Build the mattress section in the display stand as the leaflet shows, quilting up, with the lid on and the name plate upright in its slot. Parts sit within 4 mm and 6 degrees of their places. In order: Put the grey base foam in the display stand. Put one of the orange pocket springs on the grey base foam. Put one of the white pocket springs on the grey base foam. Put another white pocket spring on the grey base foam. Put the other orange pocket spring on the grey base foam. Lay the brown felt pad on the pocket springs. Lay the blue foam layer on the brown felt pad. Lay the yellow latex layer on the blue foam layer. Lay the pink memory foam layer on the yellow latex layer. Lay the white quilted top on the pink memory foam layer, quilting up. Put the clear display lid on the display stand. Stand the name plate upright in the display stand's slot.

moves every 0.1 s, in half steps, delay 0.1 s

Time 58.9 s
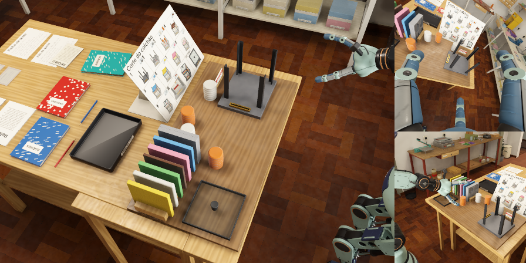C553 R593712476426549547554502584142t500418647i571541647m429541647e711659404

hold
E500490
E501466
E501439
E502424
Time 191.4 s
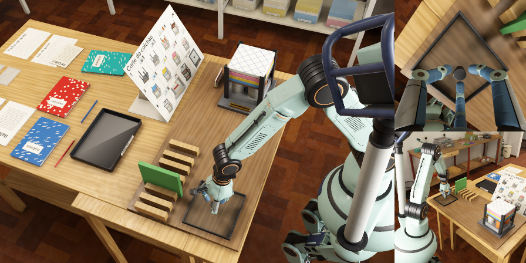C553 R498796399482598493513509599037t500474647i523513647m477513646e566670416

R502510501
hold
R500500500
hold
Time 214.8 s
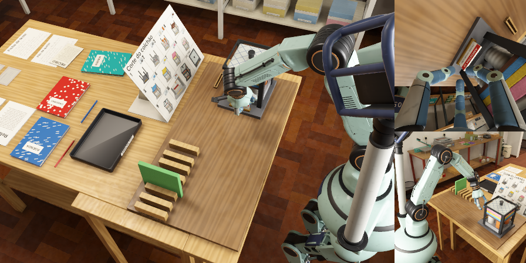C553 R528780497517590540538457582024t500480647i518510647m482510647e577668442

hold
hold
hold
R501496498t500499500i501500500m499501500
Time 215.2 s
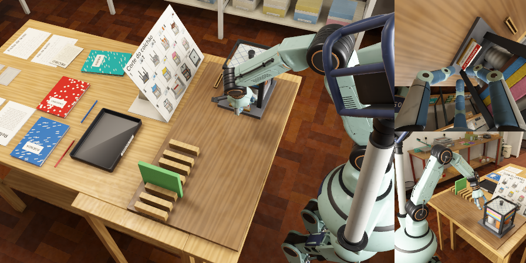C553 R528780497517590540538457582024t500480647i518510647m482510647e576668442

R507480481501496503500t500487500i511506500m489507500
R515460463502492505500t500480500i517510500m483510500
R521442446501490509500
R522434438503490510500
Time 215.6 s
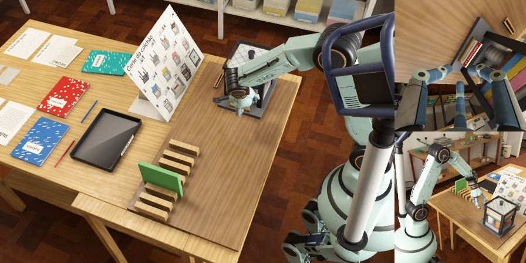C553 R530776493514590541536457582043t500470647i525515647m475514647e581664438

R521444448502492507500i504502500
R515458461500492504500
R508478480501496503500
R503492493
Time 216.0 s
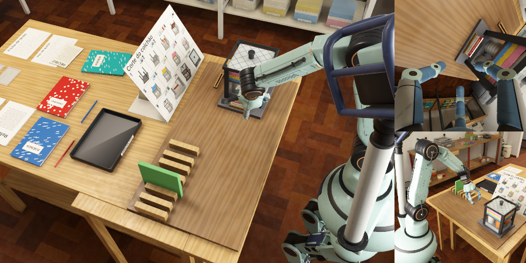C553 R534765483506590543534458584063t500460647i534520647m466520647e596657430

R499498497
hold
hold
hold
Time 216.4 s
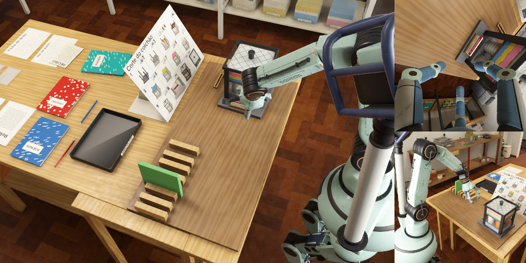C553 R534763481505590544533457584064t500460647i534520647m465520647e597656429

hold
hold
hold
hold
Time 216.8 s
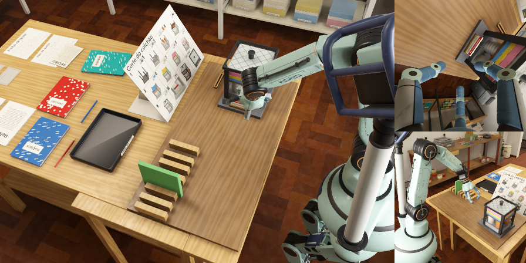C553 R534763481505590544533457584064t500460647i534520647m465520647e597656429

hold
hold
hold
hold
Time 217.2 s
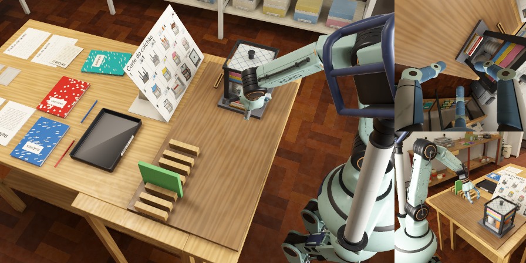C553 R534763481505590544533457584064t500460647i534520647m465520647e597656429

done
